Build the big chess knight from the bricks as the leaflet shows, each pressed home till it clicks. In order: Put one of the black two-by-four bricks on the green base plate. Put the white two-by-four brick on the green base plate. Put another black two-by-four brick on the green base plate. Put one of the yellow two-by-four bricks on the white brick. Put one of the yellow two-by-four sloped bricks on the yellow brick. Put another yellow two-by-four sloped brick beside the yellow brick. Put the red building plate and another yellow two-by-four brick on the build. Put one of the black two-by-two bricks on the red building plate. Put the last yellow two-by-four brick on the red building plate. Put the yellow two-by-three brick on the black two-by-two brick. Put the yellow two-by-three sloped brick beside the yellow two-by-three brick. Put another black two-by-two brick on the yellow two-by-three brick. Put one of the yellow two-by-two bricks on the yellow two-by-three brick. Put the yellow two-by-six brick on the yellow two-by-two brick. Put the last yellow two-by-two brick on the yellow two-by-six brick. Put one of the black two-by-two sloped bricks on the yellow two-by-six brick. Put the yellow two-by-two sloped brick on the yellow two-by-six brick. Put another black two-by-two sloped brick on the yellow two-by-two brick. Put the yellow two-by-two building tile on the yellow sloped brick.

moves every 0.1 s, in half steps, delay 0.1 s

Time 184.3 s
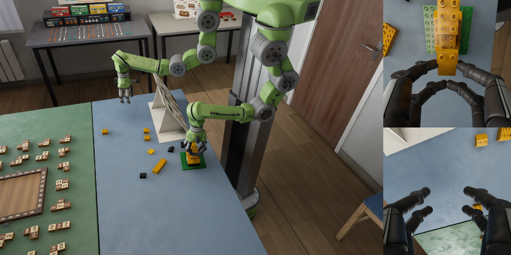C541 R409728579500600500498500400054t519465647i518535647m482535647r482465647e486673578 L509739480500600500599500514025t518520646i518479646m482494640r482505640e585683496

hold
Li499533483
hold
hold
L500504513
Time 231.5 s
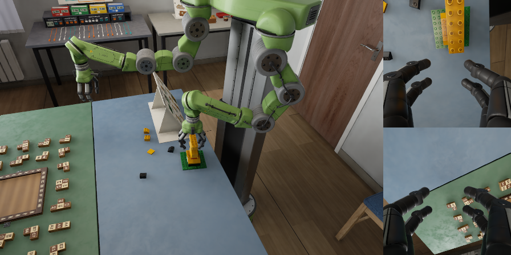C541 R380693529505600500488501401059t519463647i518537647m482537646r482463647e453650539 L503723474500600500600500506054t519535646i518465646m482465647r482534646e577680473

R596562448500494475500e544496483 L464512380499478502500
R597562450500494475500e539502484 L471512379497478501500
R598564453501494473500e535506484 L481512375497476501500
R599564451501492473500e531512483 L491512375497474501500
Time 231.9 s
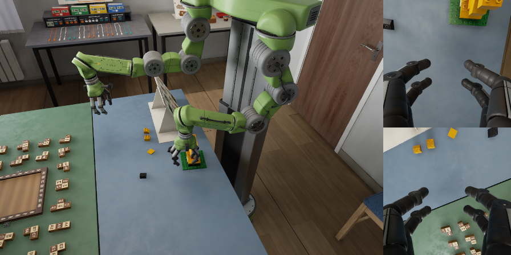C541 R400706518522598501492503400060t519462647i518538647m482537646r482463647e462651536 L496726449500600501598499521054t519535646i518465646m482465647r482534646e566680471

R597566448499492472500e527516484 L505514373497472501500
R598566446499494472500e525526483 L519516375497472501500e481502481
R597564448498494474500 L534516379496472501500e482498466
R597564450498494474500e513520492 L550516384496472499500e488502466
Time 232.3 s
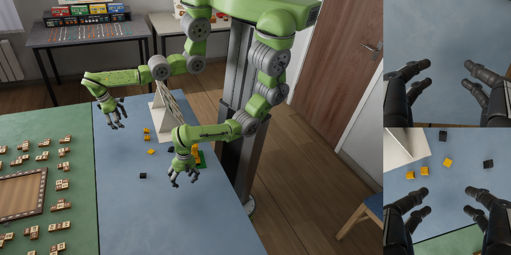C541 R420720507540592503498504400060t519462647i518538647m482537646r482463647e468656532 L497730423500600501592500540054t519535646i518465646m482465647r482534646e560680464

R596566452498494474500 L563516393498472499500
R596566452498496474500 L575516401498472499500
R597568450498496476500 L587518409498474499500
R592568451496496475500 L595516418498474499500
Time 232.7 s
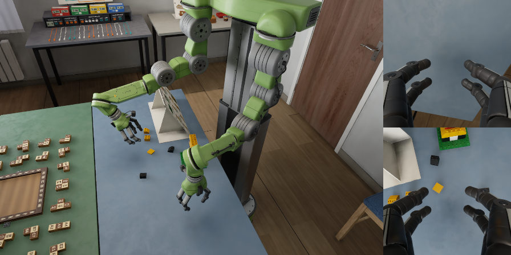C541 R440734497556583504503503400060t519462647i518538647m482537646r482463647e472662528 L510733401500600501582499557054t519535646i518465646m482465647r482534646e560681458

R590570452496496475500 L604518427498476499500
R578570463495496477500 L609516433496478499500
R525548513e490530499 L605518445496480499500e513502494
R465520566497500497500e475504519 L597516455498482499500
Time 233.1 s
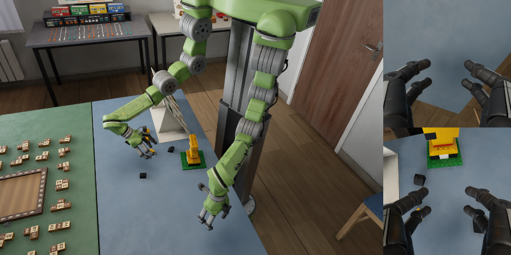C541 R458748489569572505507501400060t519462647i518538647m482537646r482463647e472670525 L531737385499600501572500570054t519535646i518465646m482465647r482534646e564682455

R433506604e463494534 L577514471498486499500
R433508619e460490537 L554512482499490497500
R443510626 L528506492
R453508628 L509500497
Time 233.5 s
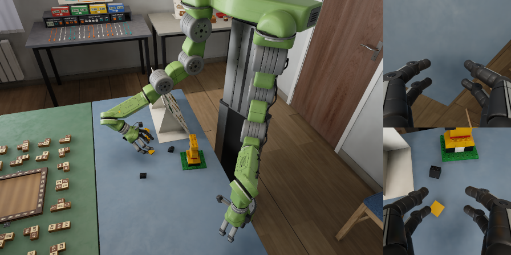C541 R445750509569572503506499400060t519462647i518538647m482537646r482463647e465668533 L545740379499600500565500576054t519535646i518465646m482465647r482534646e566682453

R466510632e477498549
R476510633e485502550
R488512629e490504549
R496512619
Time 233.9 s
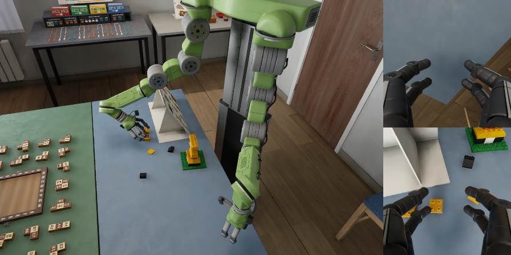C541 R439753536569572503506499400060t519462647i518538647m482537646r482463647e461668543 L546740379500600500565500576054t519535646i518465646m482465647r482534646e566682453

R503514592
R504514563
R502508532 L502500501
R501502511
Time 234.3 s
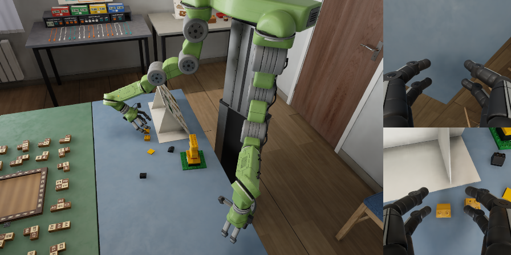C541 R439756553569572503506499400060t519462647i518538647m482537646r482463647e461669549 L546740379500600500565500576054t519535646i518465646m482465647r482534646e566682453

hold
hold
hold
hold
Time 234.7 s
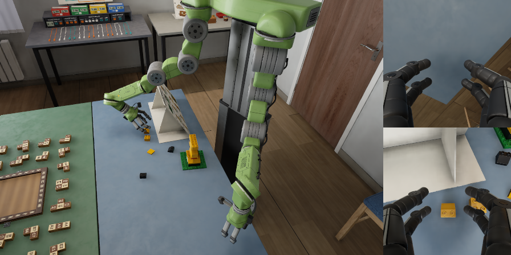C541 R439756553569572504507500400060t519462647i518538647m482537646r482463647e461669549 L546740379500600500565500576054t519535646i518465646m482465647r482534646e566682453

R501498503
R499500502
hold
hold
hold
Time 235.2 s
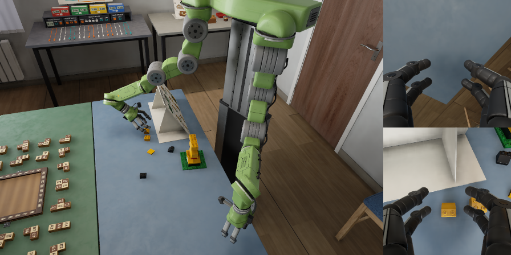C541 R439756553569572504507500400060t519462647i518538647m482537646r482463647e460669549 L546740379500600500565500576054t519535646i518465646m482465647r482534646e566682453

R503518499t500503500i500497500m500497500r500503500
R503536497501502498500t500509500i500492500m500492500r500508500
R503540497t500512500i500488500m500488500r500512500
R501532498t500512500i500488500m500488500r500512500 L499498502
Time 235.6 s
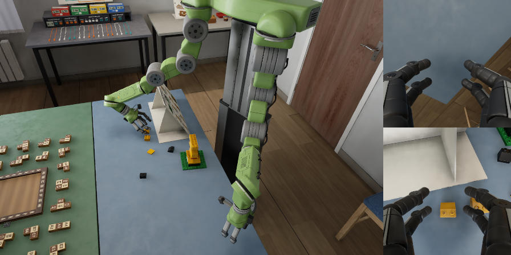C541 R439761553570571504506500400050t519467647i518534647m482533646r482467647e457671549 L546740379500600500565500576054t519535646i518465646m482465647r482534646e566682453

Rt500505500
Rt500508498i500490498m500490498r500510498
Rt500503500i500498500m500499500r500502500
Rt500503499i500496499m500497499r500503499
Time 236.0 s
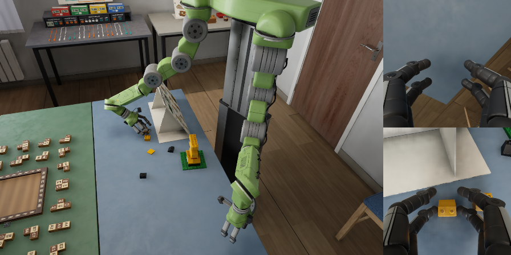C541 R439764553570571504506500400028t519478646i518522646m482522646r482477646e457672549 L546740379500600500565500576054t519535646i518465646m482465647r482534646e566682453

Rt500510497i500486495m500484495r500516495
Rt500518492i500473488m500472488r500528488
Rr500528488 L500500500
R502488501t500511495i500484493m500471487r500529487
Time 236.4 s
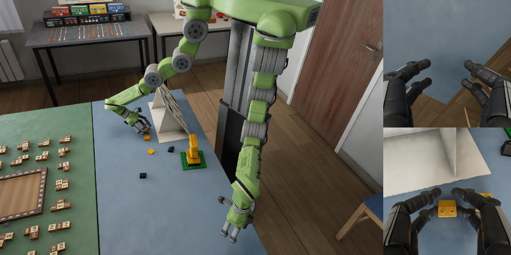C541 R439764553570572504506500400000t519491641i518505640m482521646r482479646e457672549 L546740379500600500565500576054t519535646i518465646m482465647r482534646e566682453

R500474500t500506497i500492496
R497462491t500499501i500501501m500481493r500519493
R491456476t500492503i500511504m500491497r500509497
R477464444t500487504i500517506m500498499r500502499
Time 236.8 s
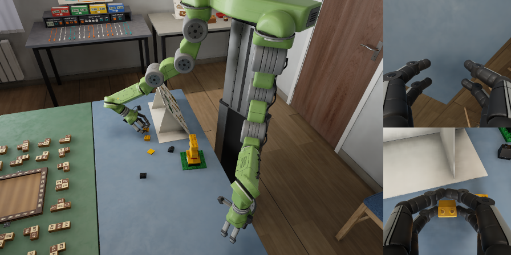C541 R438759551569572504506500400000t519491642i518504640m482521646r482479646e459670548 L546740379500600500565500576054t519535646i518465646m482465647r482534646e566682453

R465478410t500492502i500511504m500493498r500507498
R464490389500500500500t500506498i500492497m500480493r500521493
R474496382t500519492i500475487m500467485r500533485
R492500379t500519492i500474487m500467484r500533484
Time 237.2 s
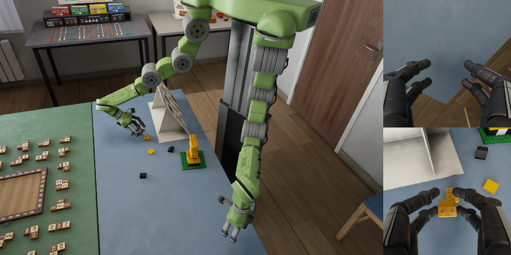C541 R432755532570572505506501400009t519486643i518511642m482521646r482479646e451668538 L545740379500600500565500576054t519535646i518465646m482465647r482534646e566682453

R510502381t500511495i500485492
R532506386t500503498i500496498m500474489r500526489e505496442
R549508392t500496502i500505503m500484495r500516495e523504449
R567512400t500489504i500514506m500494499r500506499e548524459
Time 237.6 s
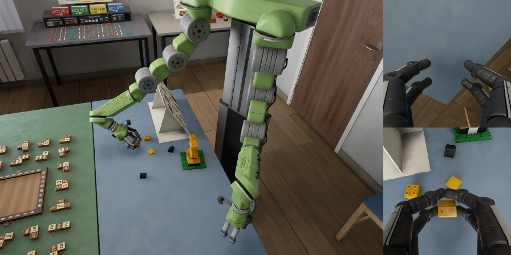C541 R434756508570571505507501400000t519491641i518503639m482521645r482479646e452667526 L546740379500600500565500576054t519535646i518465646m482465647r482534646e566682453

R577516410t500488504i500517507m500498500r500502500e561536470
R577518427t500498500i500503501m500486495r500514495e559536480
R572520444t500513494i500484492m500473488r500527488
R554522463t500520491i500473485m500466483r500534483
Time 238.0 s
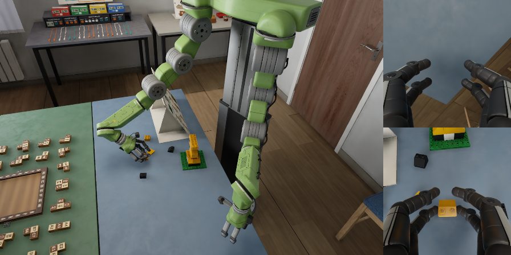C541 R449759490569572505507501400016t519483644i518514644m482521646r482479646e463674521 L546740379500600500565500576054t519535646i518465646m482465647r482534646e566682453

R534522480t500515493i500479489m500467484
R515518492t500506497i500491495m500470486r500530485
R505514497t500499501i500501501m500479492r500521492
R504510501t500492503i500510505m500489497r500511497
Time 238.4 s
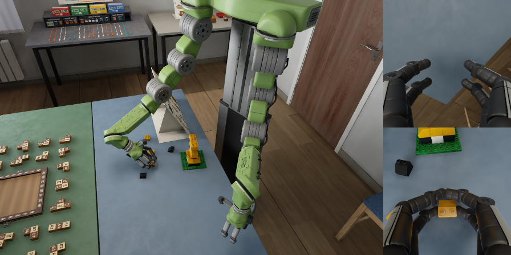C541 R455763486570572505506500400000t519492641i518503639m482521645r482479646e464675519 L546740379500600500565500576054t519535646i518465646m482465647r482534646e566682453

Rt500486505i500518507m500498500r500502500
Rt500491503i500512504m500493498r500507498
Rt500506497i500493496m500480492r500521492
Rt500519491i500474486m500467484r500533484
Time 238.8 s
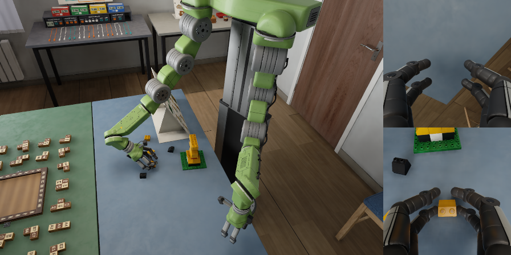C541 R455764486569572504506500400020t519480645i518517645m482522646r482478646e464675519 L546740379500600500565500576054t519535646i518465646m482465647r482534646e566682453

R501498503t500519492i500475487m500467484r500534484
Rt500510495i500485492m500469485r500532485
Rt500499500i500500501m500480492r500520491
Rt500484505i500518507m500499499r500501499
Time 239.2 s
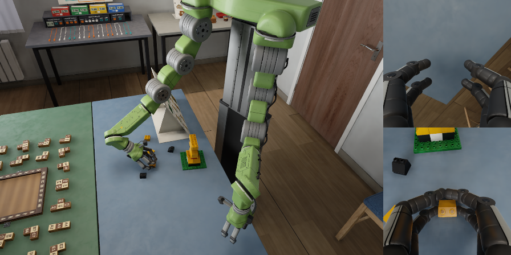C541 R455764486569572504506500400000t519491641i518503639m482521645r482479646e464675519 L546740379500600500565500576054t519535646i518465646m482465647r482534646e566682453

R501496503t500477506i500529508m500509501r500491501
Rm500511501r500489501
Rm500511501r500489501
Rm500505500r500495500
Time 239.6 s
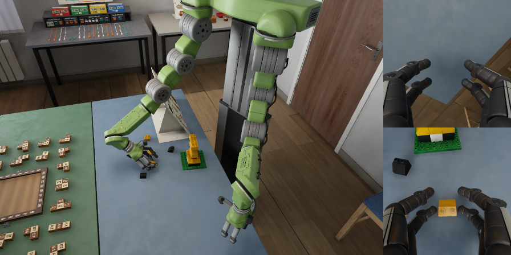C541 R455764486569572504506500400044t519469647i518530647m482530646r482470647e464675519 L546740379500600500565500576054t519535646i518465646m482465647r482534646e566682453

Ri500502500m500501500r500499500
Rm500499500r500501500
Rt500501500i500499500
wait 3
R497478503
R488456504501502503500
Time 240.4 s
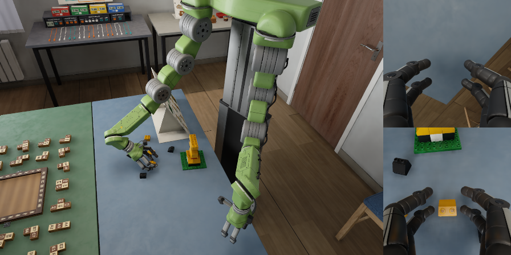C541 R455764486570572504506500400045t519470647i518531647m482531646r482469647e465676520 L546740379500600500565500576054t519535646i518465646m482465647r482534646e566682453

R474434508504504508500
R458420513507508511500
R439412518509512516500
R423408523511514518500
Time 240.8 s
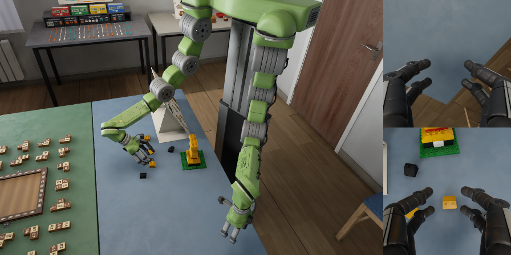C541 R448750487565576503501503400045t519470647i518531647m482531646r482469647e469675524 L546740379500600500565500576054t519535646i518465646m482465647r482534646e566682453

R415410526513516519500e475446506
R413414532512518521500e467430504
R414418537511518523500e468424506
R413420540511518523500e470430509
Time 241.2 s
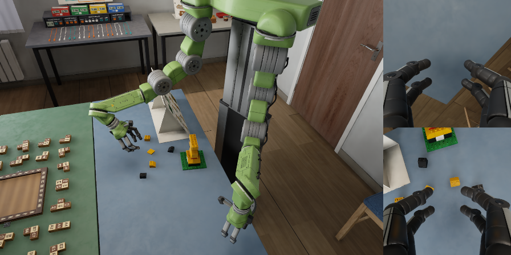C541 R430732493553585502488510401045t519470647i518531647m482531646r482469647e464662526 L546740379500600500565500576054t519535646i518465646m482465647r482534646e566681453

R414422543511520523500e472442509
R413424547511520525500e473452512
R414426549508520526500
R416428554506522525500
